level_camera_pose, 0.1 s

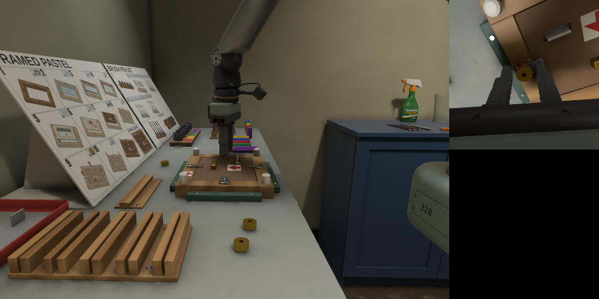R 5 175 734, 0 100 0, -32 0 -95, 30. Base. Camera 219, 0 23 97, 100 0 0
R501544434500600500468500405030 B500500500

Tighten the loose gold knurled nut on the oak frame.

R501544434500600500517500401030
